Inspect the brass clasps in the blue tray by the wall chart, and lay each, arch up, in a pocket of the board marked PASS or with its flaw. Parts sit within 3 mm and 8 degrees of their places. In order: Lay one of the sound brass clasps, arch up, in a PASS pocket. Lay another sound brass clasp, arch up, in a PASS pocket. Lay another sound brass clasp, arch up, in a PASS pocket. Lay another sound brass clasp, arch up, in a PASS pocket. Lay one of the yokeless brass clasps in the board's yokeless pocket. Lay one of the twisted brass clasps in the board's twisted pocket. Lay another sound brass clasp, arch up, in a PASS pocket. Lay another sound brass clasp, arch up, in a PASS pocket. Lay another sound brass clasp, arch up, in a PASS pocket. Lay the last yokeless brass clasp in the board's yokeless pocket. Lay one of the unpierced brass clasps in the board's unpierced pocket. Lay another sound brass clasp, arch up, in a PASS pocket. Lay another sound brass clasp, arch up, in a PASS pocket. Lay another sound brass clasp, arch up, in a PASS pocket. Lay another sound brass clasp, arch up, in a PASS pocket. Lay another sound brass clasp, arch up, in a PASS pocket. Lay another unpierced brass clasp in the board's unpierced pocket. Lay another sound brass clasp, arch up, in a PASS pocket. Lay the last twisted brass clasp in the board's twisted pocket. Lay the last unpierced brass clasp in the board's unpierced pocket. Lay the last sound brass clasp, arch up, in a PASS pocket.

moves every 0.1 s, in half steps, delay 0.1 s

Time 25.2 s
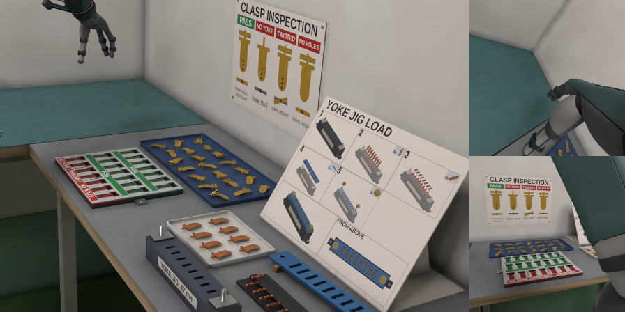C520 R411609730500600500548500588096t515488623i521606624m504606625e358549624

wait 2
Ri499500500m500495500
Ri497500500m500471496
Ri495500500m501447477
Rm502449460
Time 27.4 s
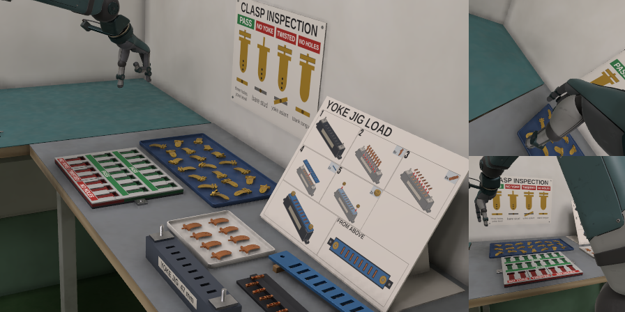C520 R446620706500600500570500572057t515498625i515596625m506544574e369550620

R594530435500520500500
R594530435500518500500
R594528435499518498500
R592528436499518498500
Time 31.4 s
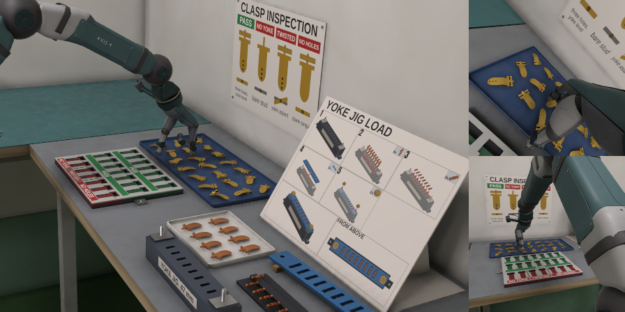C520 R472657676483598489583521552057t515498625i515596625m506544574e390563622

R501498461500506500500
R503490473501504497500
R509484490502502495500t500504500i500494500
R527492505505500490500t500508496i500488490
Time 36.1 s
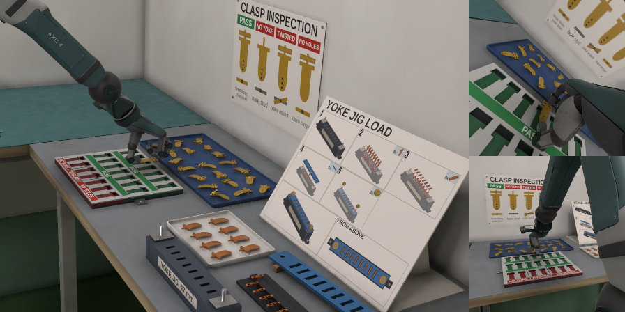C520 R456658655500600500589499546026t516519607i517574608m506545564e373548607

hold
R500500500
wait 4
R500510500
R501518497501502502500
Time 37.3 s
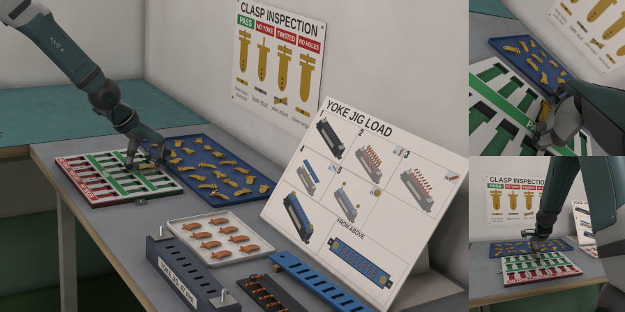C520 R456661655499600500589500545026t516519607i517574608m506545564e375549608

Rt498497501i500503500
Rt499497501
Rt500498500i500503500
Rt499499500
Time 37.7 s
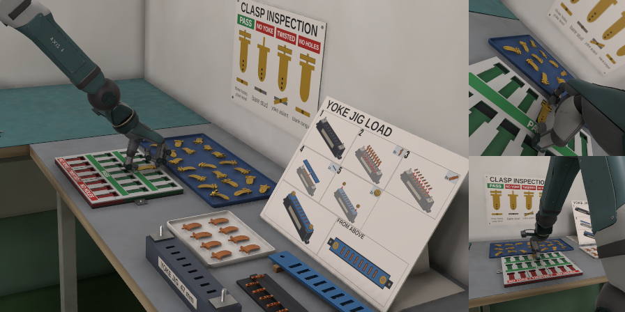C520 R456661655499600500589500545030t515516607i517577608m506545564e375549608

hold
Rt500499500
hold
Rt501500500
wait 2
R500492500
R501482502t500496506i498506508m500499502
R501468510497498503500t500491513i498515517m500499505
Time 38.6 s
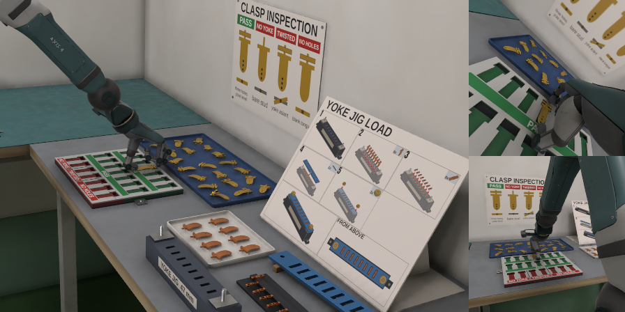C520 R456660655499600500589500545031t516516607i516578608m506545564e374548608

R500460525496494508500t497484515i499515515m500499507
R502464554494490508500t500487510m500500506
R505476579496486508500t502493504i501503502m500500505
R504488596496484508500t502498501
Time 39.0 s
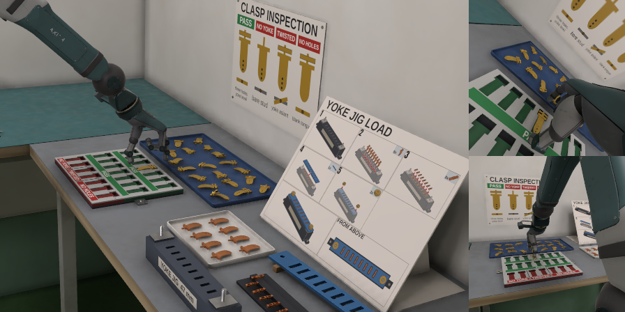C520 R456653662495600497587506550055t515499624i515595625m506543572e374549611

R502494603496482508500t501498500m500500502
R502496608496482506500t499498500
R503498609496484506500t499499500
R501498606496486506500
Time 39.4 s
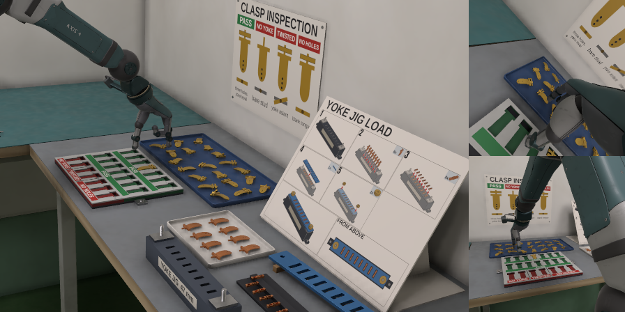C520 R457652683490599493579512560057t516497624i515596625m506543574e380556621

R500498597496486506500
R501500580496488506500
R499504564496492506500
R499510540498496505500
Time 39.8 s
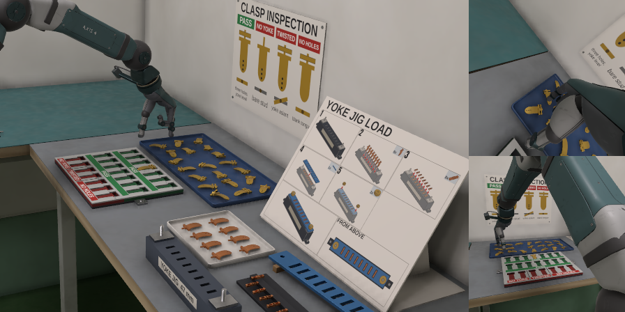C520 R458652701487598488573518566057t515497624i515596625m506543574e385565631

R499512522497498503500
R499508509
hold
hold
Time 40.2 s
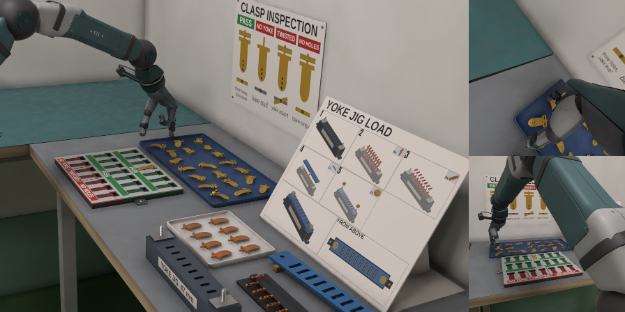C520 R457653705485598486571521567057t515497624i515596625m506543574e386567634

R500500500
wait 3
R500510500
R500518500
R498518501
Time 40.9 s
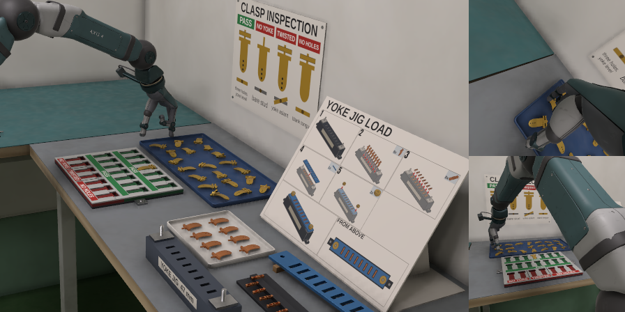C520 R457655705485598486571521567057t515497624i515596625m506543574e387568634

R500510500
R514504504
R531502508500502500500
R536500511
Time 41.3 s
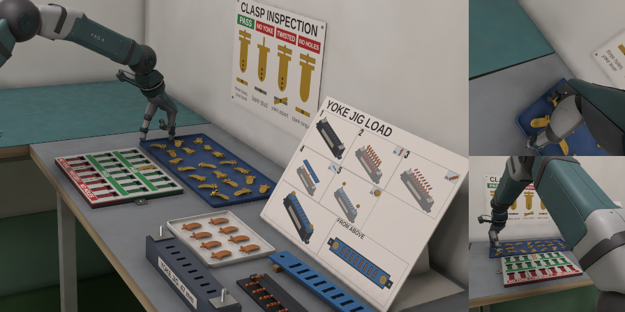C520 R459657706485598486572521567057t515497624i515596625m506543574e389570635

R531498510500502500500
R520494508501498497500
R510492503502494493500t500506500i500494500
R509488501504488486500t500510496i500488491
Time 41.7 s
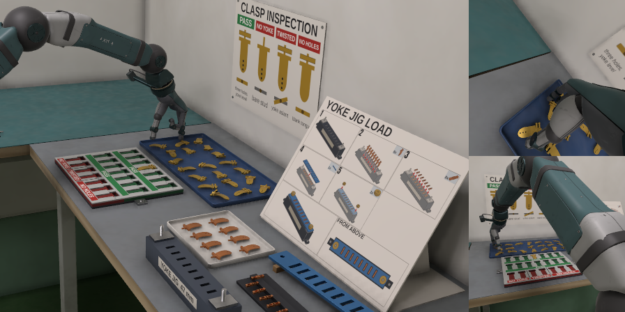C520 R465656708486598486572520567057t515498624i515596626m506543574e391573636

R516490498502482482500t500513488i500489489
R529504498501480478500t500512484i500490485
R536518500501480478500t500506497i500498500m500500499
R534524499500480477500t499500498i500498495m500500501
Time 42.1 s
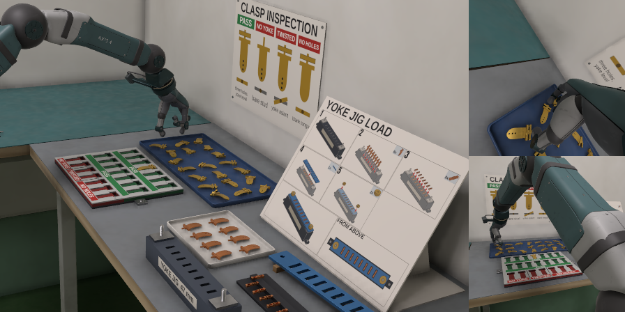C520 R470656708500599486565510575033t516514612i515580612m506543574e391573635

R527522499500480477500t499499498i500500499m500500501
R516516498502484480500t500503495i500497497m500500499
R508512499501488485500t500501495i500499496m500500499
Rt500499501i500499499
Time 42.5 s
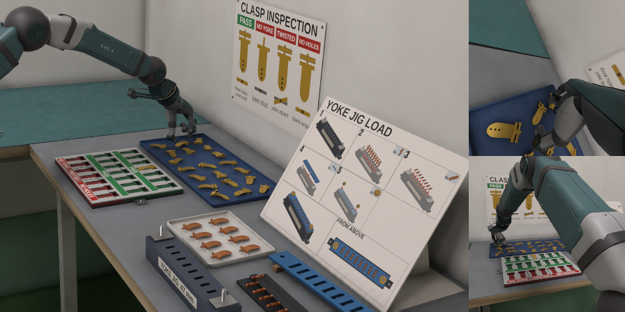C520 R475660708516598488556501583030t515515610i515578611m506544574e392573635

R500502500t500501501i500498499m500500498
Rt500501499i500500499m500500501
Rt501504497i501498499m500500499
Ri500498499m500500497
hold
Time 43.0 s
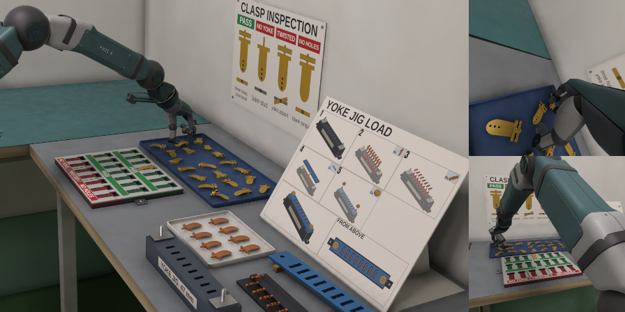C520 R475660708519597488554500584028t516517608i516577609m506544573e392573635

Rt500498499i500502499m500500502
Rm500500504
hold
Rt500499500
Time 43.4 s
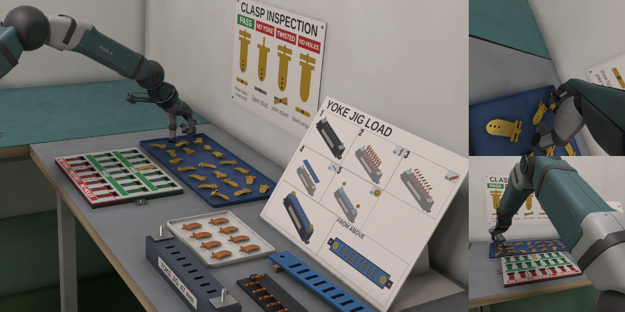C520 R475660708519598488554500584029t516516607i516578608m506543574e392573635

R500502500
R497510499501506504500
R497518497505510507500
R497516499504508505500
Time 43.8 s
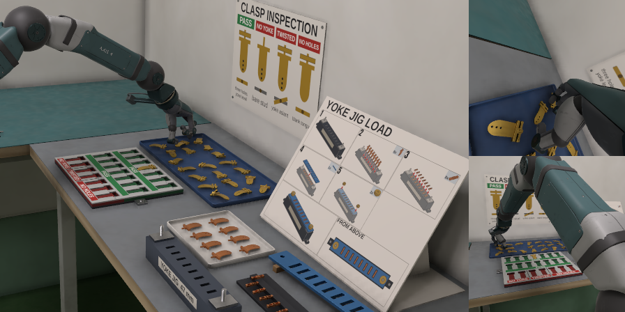C520 R475662708516598489557500582030t516516607i516578608m506544574e392574635

R500510500
R500504500
hold
Rt500504500i500495500
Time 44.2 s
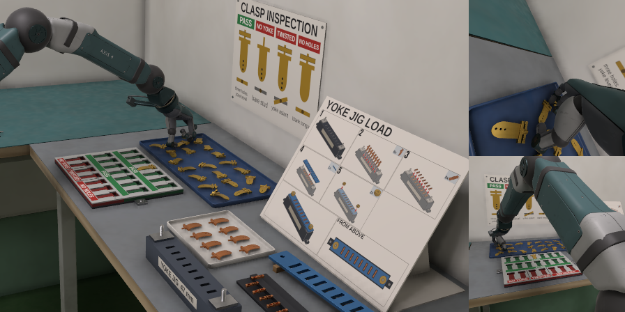C520 R475664708515598489558500581030t516516607i516578608m506544574e392574635

Rt500505499
Rt501504499i501495500
Rt501501500i500499500
Rt500501500i500498499m500500499
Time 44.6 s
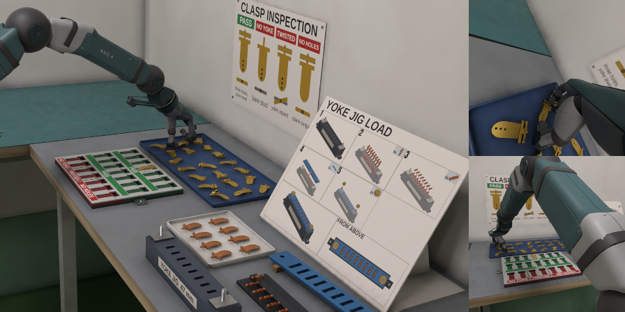C520 R475664708515598489558500581025t517519607i516574608m506544574e392574635

Rt500503499i501496498m500500497
Ri501496499
Rm500500497
Rm500500497
Rm500500497
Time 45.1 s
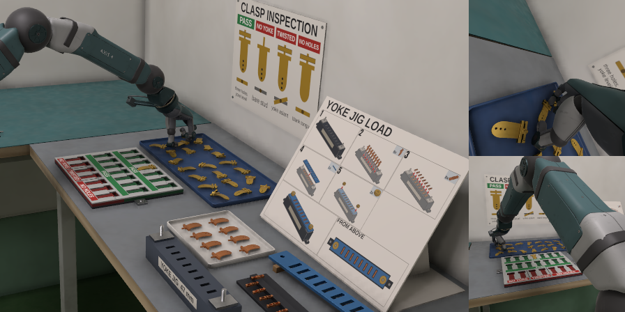C520 R475664708515598489558500581025t517519607i517574608m506544571e392574635

Rm500500497
hold
R500490500m500500497
R499480496
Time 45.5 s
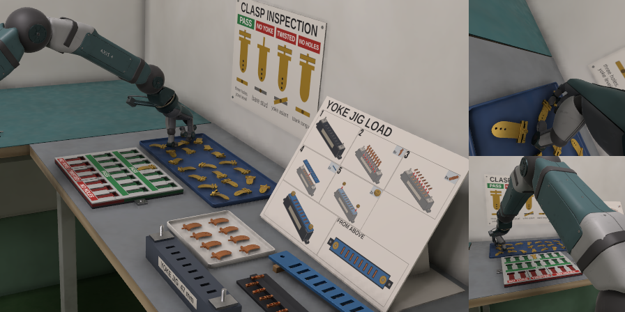C520 R475663708515598489558500581025t517519607i517574608m506544567e392574635

R492472477501504502500
R486470454501508502500
R479478429501510502500
R472490410501512502500m500501499
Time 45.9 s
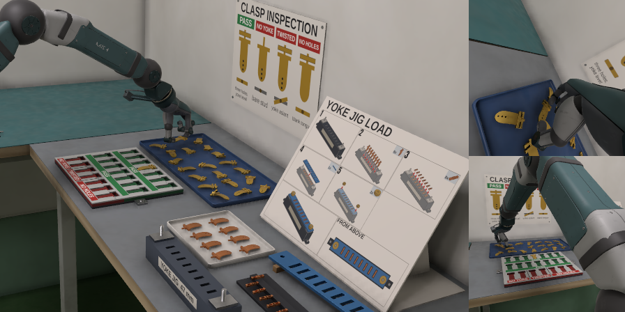C520 R472658699514598490562500579025t517519607i517574608m506544565e388566630

R468498399501514502500
R468498392501514502500
R468498391501514502500
R468500391501516502500
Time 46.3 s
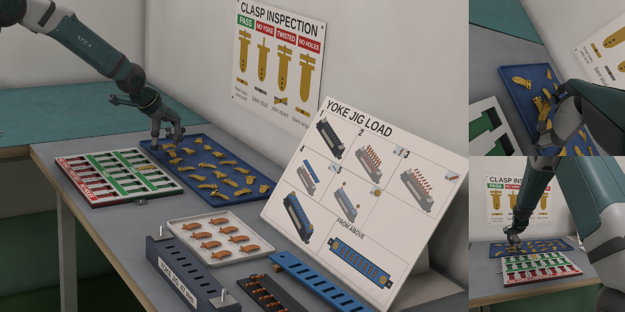C520 R465657678512599490569499572025t517519607i517574608m506545564e381555619

R470500390501516502500
R470500390499518503500
R470498390499518503500
R470500390501520502500
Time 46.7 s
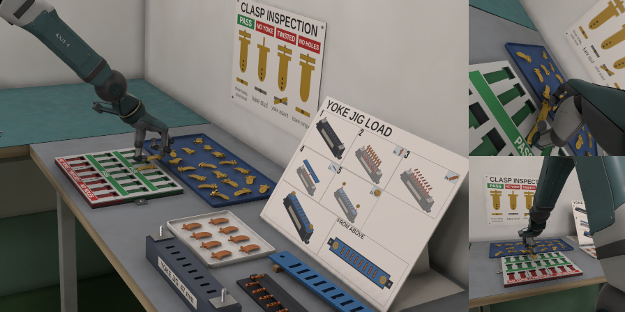C520 R458657656510599489578499563025t517519607i517574608m506545564e373548608

R472500391501522502500
R472500395501520502500
R476500409499518503500
R482504426499516503500
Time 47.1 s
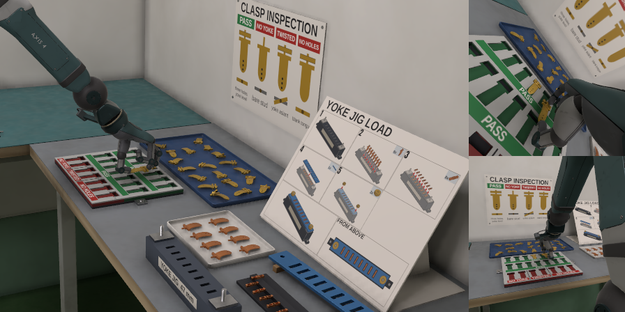C520 R452657635507599489586499551025t517519607i517574608m506545564e366544600

R491508450501512502500
R494512470
hold
R500504494500502500500
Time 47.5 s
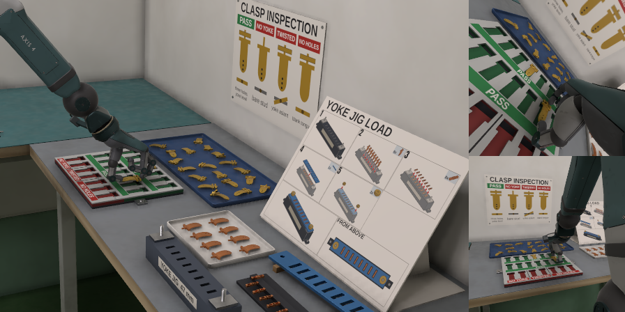C520 R450659628506599489589500546025t517519607i517574608m506545564e365543598

R501500497
R502500499
hold
hold
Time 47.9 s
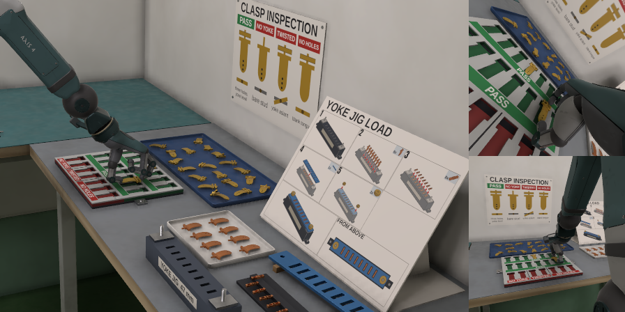C520 R450659628506599489589500546025t517519607i517574608m506545564e365543598

hold
R502504499498498501500
R502510499497496499500
R502510499
R500506500t499502500i500496499
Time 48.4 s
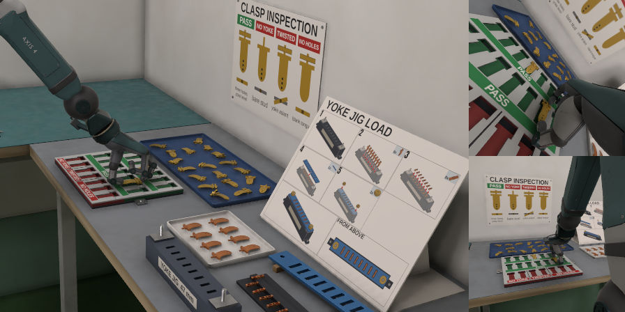C520 R451661628507599488588500547025t517519607i517574608m506545564e366544599

R500502500t500501500i500499500
Rt500499500i500501500
Rt500497501i500504500
Rt499497501
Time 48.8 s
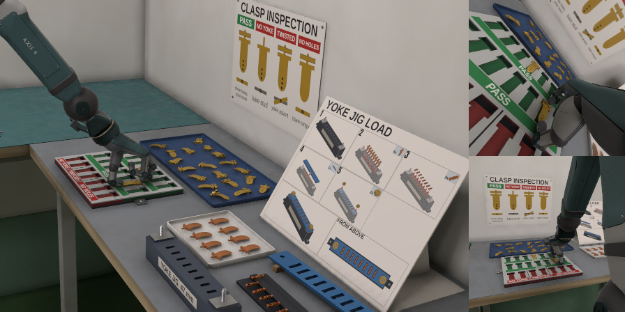C520 R451661628507599488588500547027t516518607i517575608m506545564e366544599

Rt500498500
Rt499500500
Rt500500499
hold
Rt501500500
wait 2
R500490500501500502500i500501500
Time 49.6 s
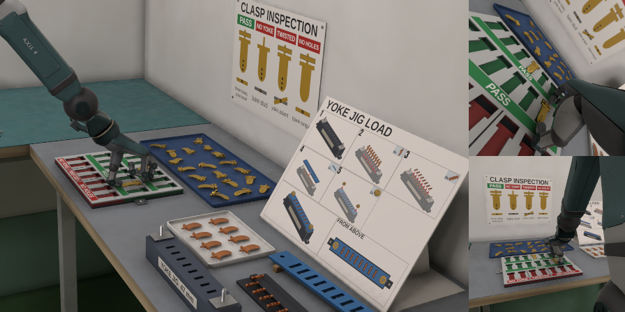C520 R451661628507599488588500547030t517516607i516578608m506545564e366544599

R501478502499502504500t499497504i499505506m500500501
R502464516500500506500t500492512i499514517m500499505
R501458538501498508500t499484516i499517516m500499507
R499466570501492510500t497486511i500511508m500500506
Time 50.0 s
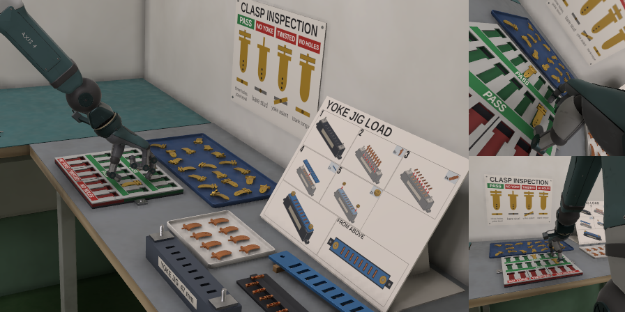C520 R451655632503599488588503548046t516507620i515593624m506544569e363543599

R500482597502488512500t501491505i500503502m500500504
R500494614501484510500t501498501m500500503
R498496620501484510500t502498500
R496496620501486510500t499499500
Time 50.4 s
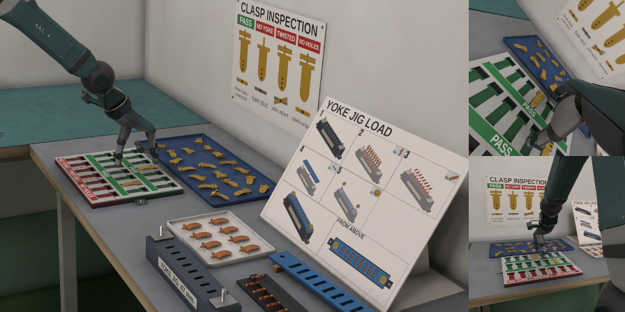C520 R451652653496599489582509556056t516499624i515596626m506544574e368545605

R496498622500488511500
R498498620500488511500
R496498616499490509500
R497500601499492509500
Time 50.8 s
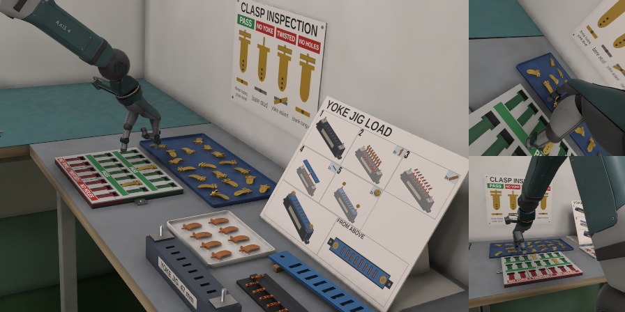C520 R450651676489599487576516563057t515498624i515596626m506544574e375551616

R497504582499496509500
R497510552500500506500
R497514529499502504500
R498510511
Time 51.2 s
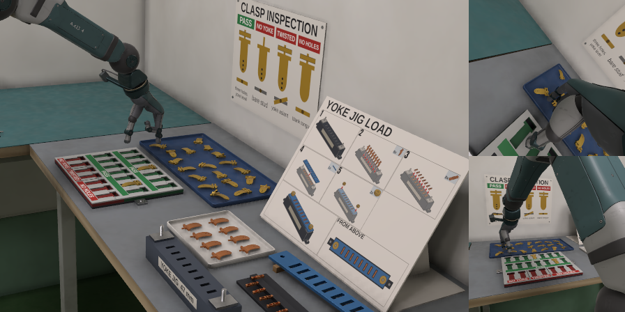C520 R450653688484598486574521564057t515498624i515596626m506544574e379556623

hold
hold
hold
hold
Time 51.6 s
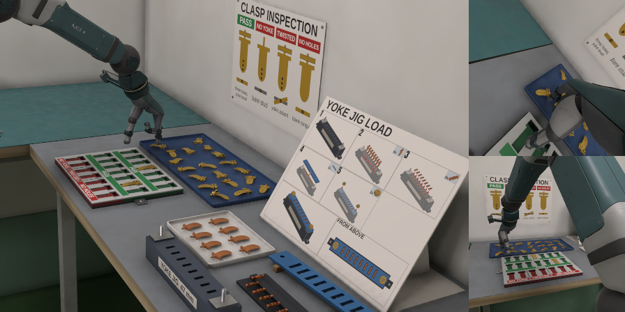C520 R450654689484598486574521563057t515498624i515596626m506544574e379556623

R500508500
R500516500
R500518500
R501512504
R503506516500498500500
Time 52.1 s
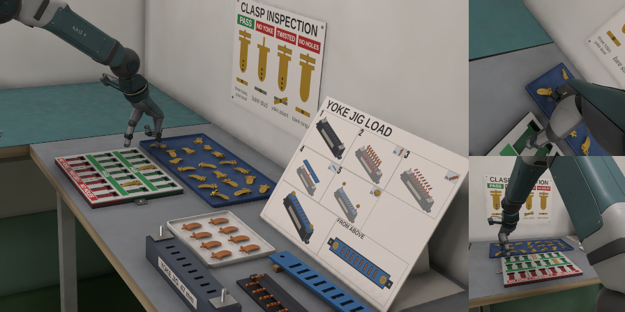C520 R450656689484598486574521563057t515498624i515596626m506544574e380557624

R506502528500496500500
R512500534
R518500534
R523500530
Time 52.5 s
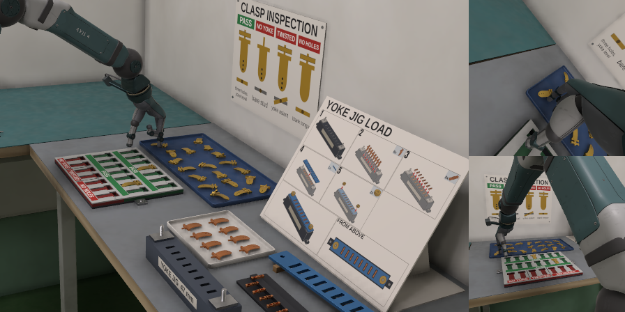C520 R452657694484598486573521565057t515498624i515596626m506544574e382561628

R526500527
R528500518
R525498510
R514492504504504499500
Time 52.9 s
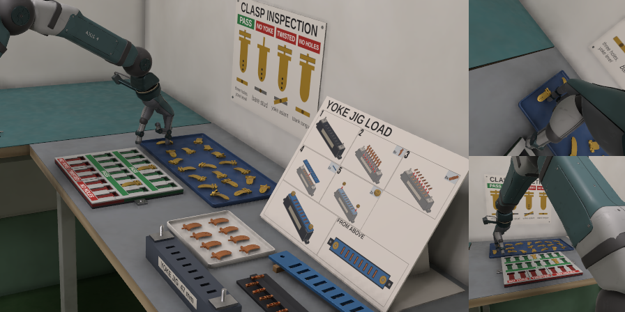C520 R457657699484598486573521565057t515498624i515596626m506544574e386565631

R506486504508508497500t500505500i500495500
R510492516515514495500t500509496i500489492
R518506532521520493500t500511489i500490490
R522520539525522493500t500512483i501489483
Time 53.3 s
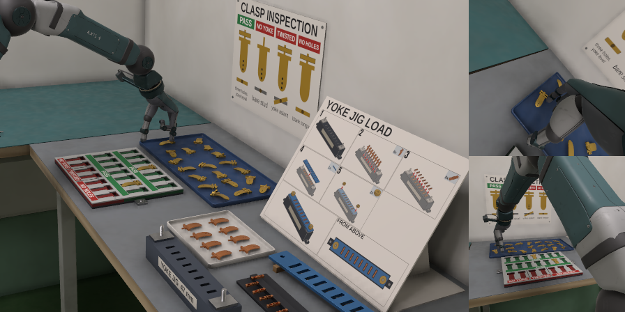C520 R460655702486599494578515560044t515505623i515586622m506544574e386565631

R519526536527522493500t501508494i501498499
R513524525523518494500t499500499i500498495
R507520513518514496500t499500498i500500498
R504510505t499502497i500497497m500500499
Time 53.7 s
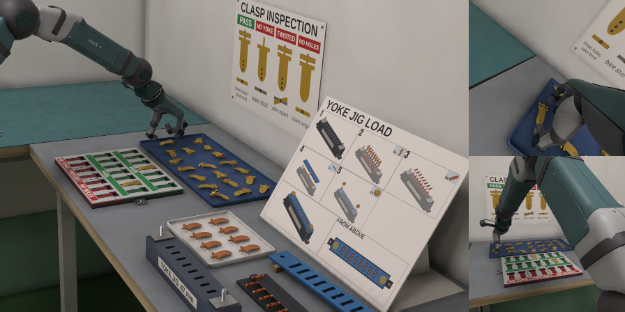C520 R463660709491599512587502550033t516513613i516580612m506544574e387567632

Rt500502495i500499497m500500501
Rt500500501i500499499m500499500
Rt500500497i500500497m500500501
Rt500501500i500498499m500500499
Rt500501498i500500499m500501500
hold
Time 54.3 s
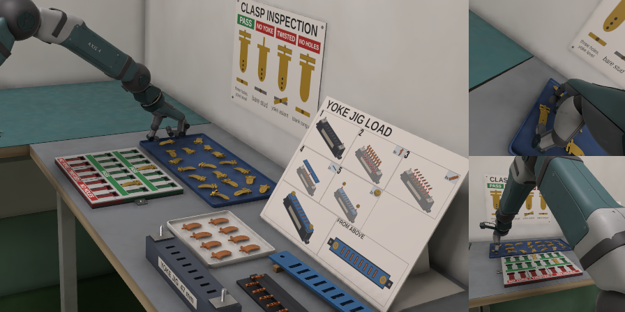C520 R463661709491598515588500548030t515516608i516578608m506544574e387567632

Rt501500499m500500501
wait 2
R500502500494490496500
R502504499486480490500
R502504499483474489500
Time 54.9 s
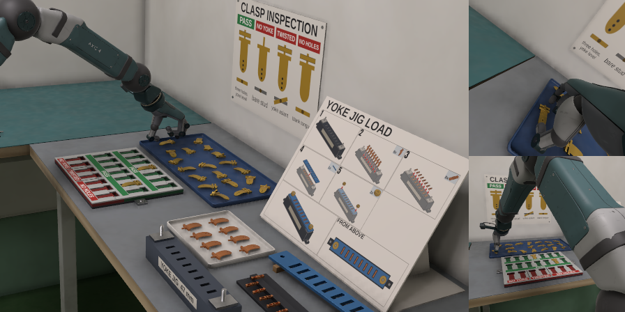C520 R464661709494599510584500554030t516516607i516578608m506544575e387568633

R501506497483474489500
R499508498489482493500
R500510500
R500510500500500500500
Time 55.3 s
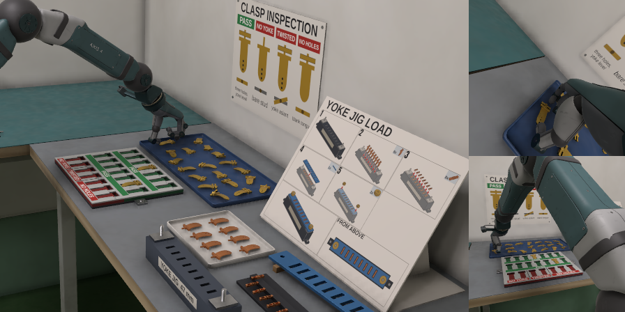C520 R464663708498600502576500565030t516516607i516578608m506544575e388569634

R500508500
R500504500
R500502500
Rt500503499i501496500
Rt500504499
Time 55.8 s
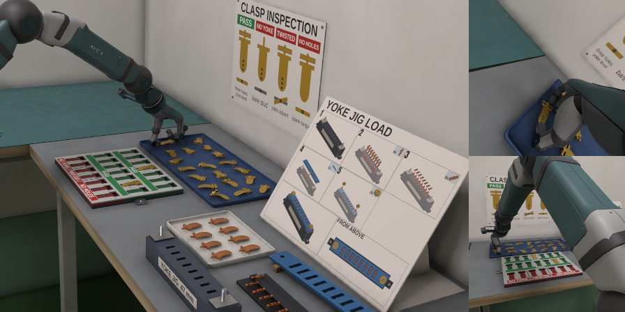C520 R464664708498600502577500564029t516516607i516577608m506544575e388569634

Rt501506499i501495500
Ri500495500
Rt500501500i500498500m500500499
Rt499503499i500496498m500500497
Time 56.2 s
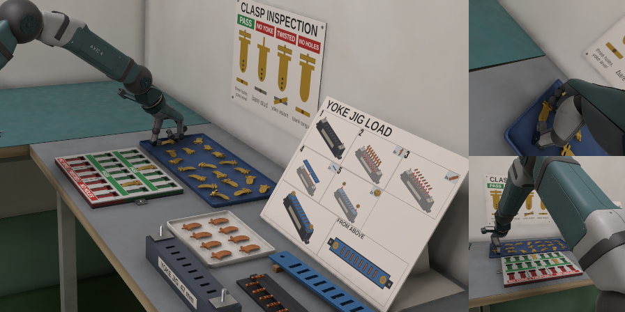C520 R464664708498600502577500564025t517519607i516575608m506544575e388569634

hold
Rt500504499i501496499m500500497
Rm500500497
hold
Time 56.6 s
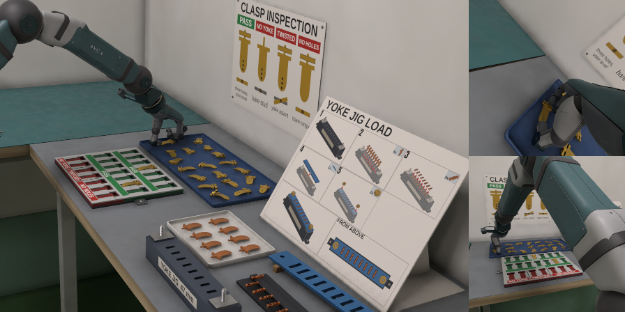C520 R464664708498600502577500564025t516519607i517574607m506544570e388569634

Rm500500497
R500500500
R500492500m500500497
R497482499500502500500
R488472485503504501500i500496499m500500497
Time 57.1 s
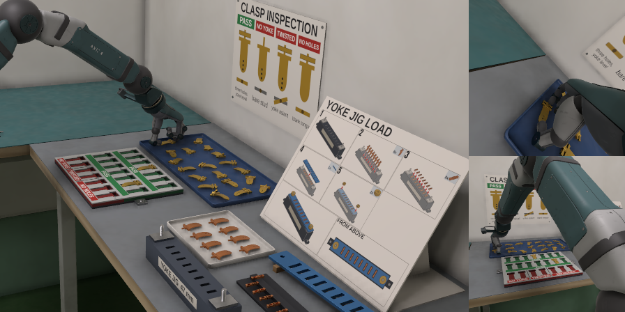C520 R464663708498600502577500564025t516519607i517574608m506544567e388568633

R476470468503506501500
R460476446503508501500
R448486429503508503500
R439494418503508503500
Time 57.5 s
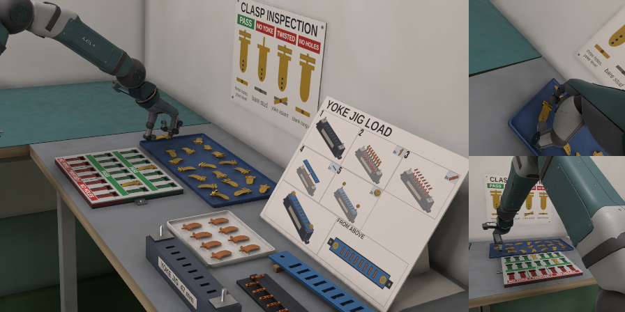C520 R458658700497600505580499561025t516519607i516574607m506544564e381559626

R436498414501508504500
R435500413501510504500
R435500413501510504500
R438500414503510503500
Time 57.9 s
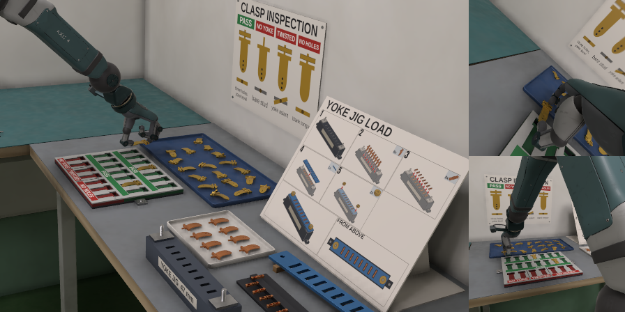C520 R445657683496600507584500555025t516519607i516574607m506544564e370549615

R442502419503510503500
R450504431501510504500
R460504446501508504500
R475508464501506502500
